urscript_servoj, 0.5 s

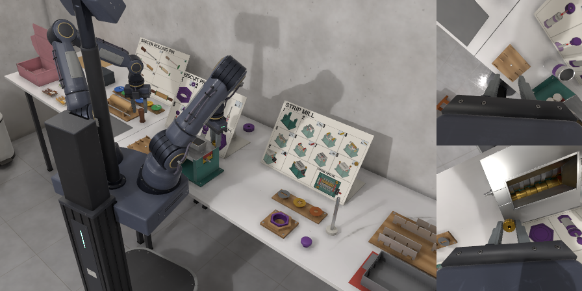R joints 20 28 30 119 -46 50 -112, 388 -198 149, 0 0 -100, 44 90 0, 27. L joints 27 22 40 118 -40 57 -114, 382 200 197, 0 -1 -100, 47 -88 1, 40. Torso joints 562. Base. Camera -879 -945 1148, 71 41 -57, 50 -87 0
servoj([0.3499, 0.4862, 0.5167, 2.0746, -0.8109, 0.8667, -1.9499]) # right
rq_move(193) # right
servoj([0.4643, 0.3791, 0.6925, 2.0518, -0.7066, 0.9965, -1.9969]) # left
rq_move(161) # left
set_torso([0.562])
set_base([0.000, 0.000, 0.0000])

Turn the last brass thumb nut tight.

servoj([0.1749, 0.4569, 0.3022, 2.0695, -0.6980, 0.8076, -0.9947]) # right
rq_move(254) # right
servoj([0.4648, 0.3789, 0.6927, 2.0511, -0.7058, 0.9970, -1.9980]) # left
